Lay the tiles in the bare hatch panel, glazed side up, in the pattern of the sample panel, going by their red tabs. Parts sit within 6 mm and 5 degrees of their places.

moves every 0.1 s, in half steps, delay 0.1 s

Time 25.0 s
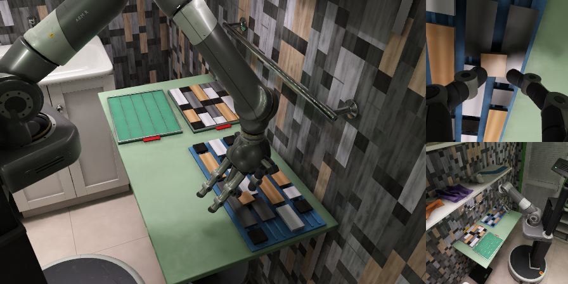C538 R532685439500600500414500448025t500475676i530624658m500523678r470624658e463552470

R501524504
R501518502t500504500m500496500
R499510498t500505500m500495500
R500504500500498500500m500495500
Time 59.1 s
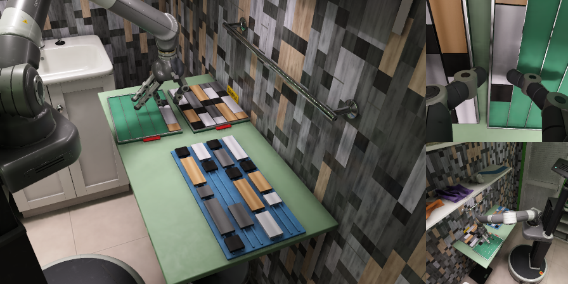C538 R470687552500600501406500465026t500474676i530625657m500523678r470623659e389568523

R559500418
R557500419500498500500
R557500419
R557500421498498501500
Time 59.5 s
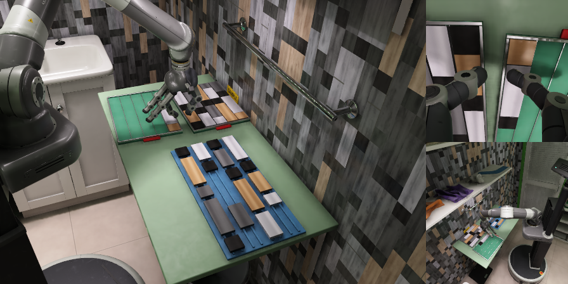C538 R483687534500600501407500463025t500474676i530625657m500523678r470623659e400564520

R557500421498498501500
R557500421
R559498418499498498500
R559498418
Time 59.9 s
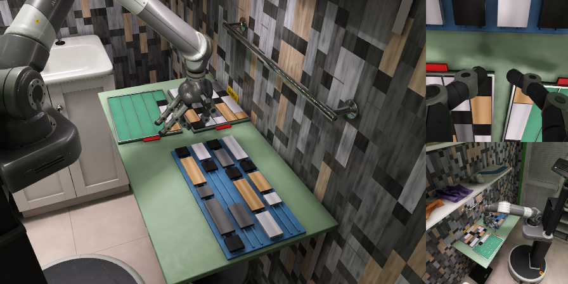C538 R496687516499600500408500462025t500474676i530625657m500523678r470623659e413562517

R557500419
R557500419500498500500
R557500421
R550500430
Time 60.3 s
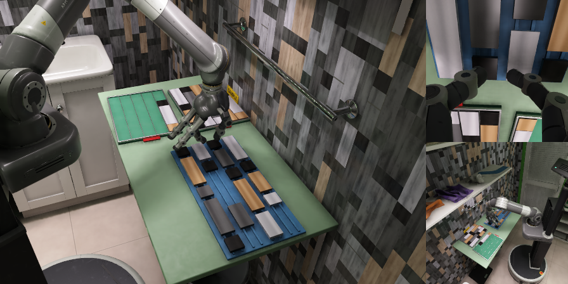C538 R509687498500600501408500460025t500474676i530625657m500523678r470623659e427561512

R542500443499498498500
R529500460
R518500473
R508500487
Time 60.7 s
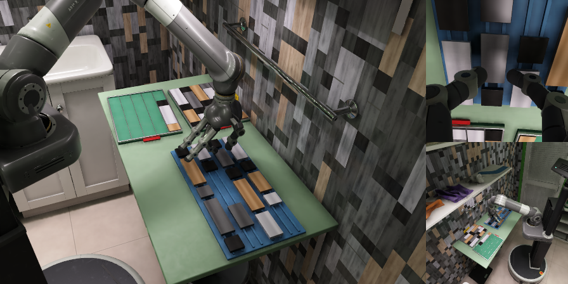C538 R517687487500600500409500459025t500474676i530625657m500523678r470623659e438562507

hold
hold
R501512502500502500500
R501524502
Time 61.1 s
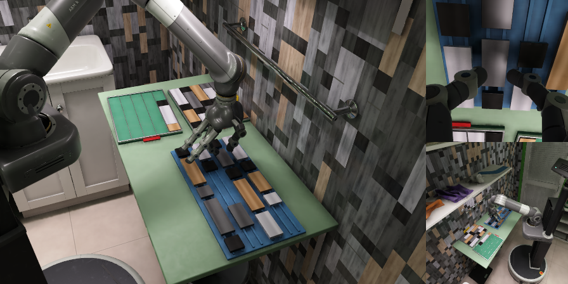C538 R518687486500600500409501460025t500474676i530625657m500523678r470623659e439562507

R501524502
R500516500498500501500t500504500m500496500r500502498
R500510500t500505500m500495500
Rt500505500
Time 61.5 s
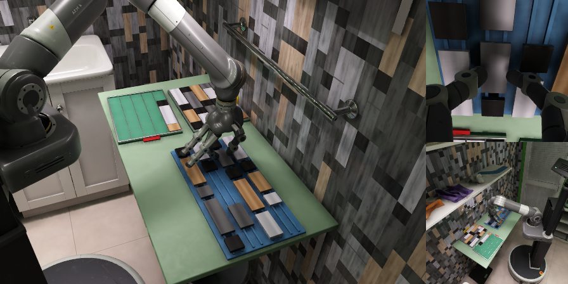C538 R518692486500600500408500460023t500476676i530625657m500522678r470623659e440565508

Rt500505500m500495500
Rt500505500m500501500
Rt500501500m500498500
Rt500505498i500498502m500492497r500501499
Rt500508496i500494505m500485494r500497502
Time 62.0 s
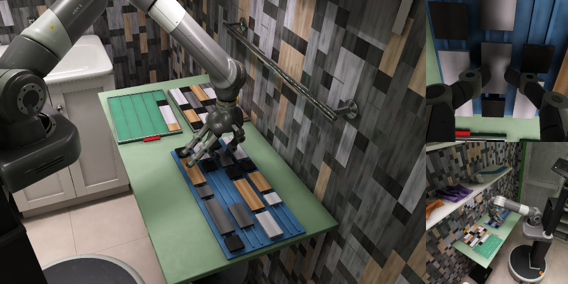C538 R518692486500600500408500460017t500480676i530625657m500520679r470622659e440566508

Rt500511495i500491508m500481492r500493506
Ri500491507r500492506
R500500500i500492506r500494505
R500496500i500492506r500495504
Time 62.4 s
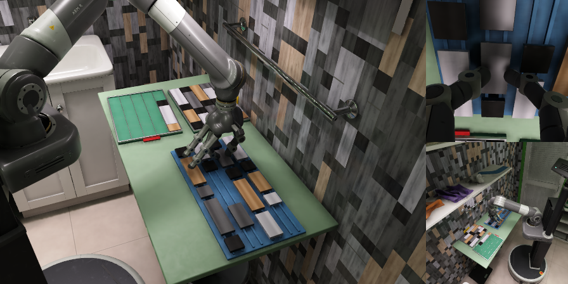C538 R518692486500600500408500460017t500479676i530616664m500520678r470613666e440566508

R500490500i500492505r500494504
R498484501i500492505r500496503
R493480511
R483480525i500493504
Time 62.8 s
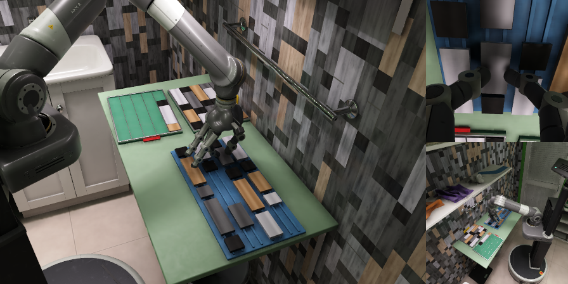C538 R517690486500600500408500460017t500479676i530607671m500520678r470606672e440564508

R471484546500502500500i500493504
R462490562501502502500
R451496574499502503500
R446500582499502503500i500497501
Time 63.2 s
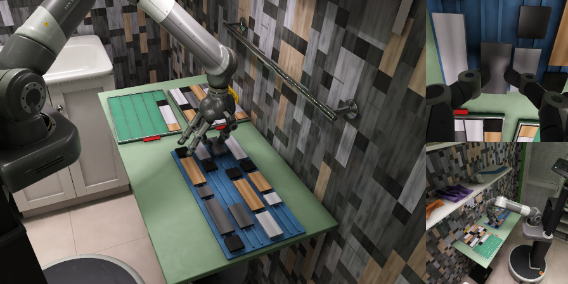C538 R510687498499600500408499461017t500479676i530600674m500520678r470607671e432562510

R443500585499502503500
R443500585
R445500585499500503500i500497501
R445498587
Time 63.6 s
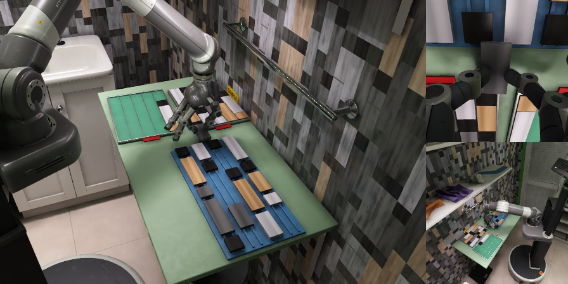C538 R498687517498600499407498462017t500479676i530597675m500520678r470607671e418563517

R445498587501502502500
R445500585499502504500
R445500585499502504500
R445500585
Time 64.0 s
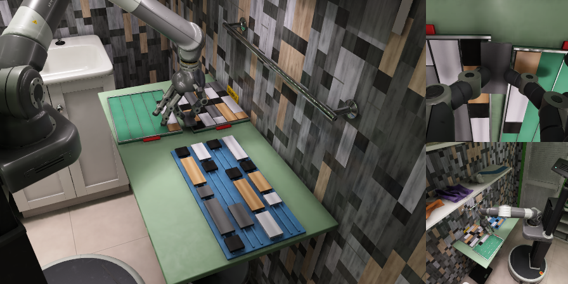C538 R485687536496600498407495464017t500479676i530595676m500520678r470607671e407566521

R443500585501502502500
R443500585
R445500587501502502500
R445500587499502503500
